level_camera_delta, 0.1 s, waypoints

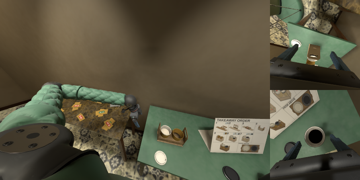R 862 715 62, 19 92 35, 89 0 -46, 98. L 33 641 421, 33 94 -7, 21 0 98, 110. Base. Camera 875, 0 63 78, 100 0 0

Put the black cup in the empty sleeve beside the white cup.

R500510505501499499499 L500500500500500500500 B500500500
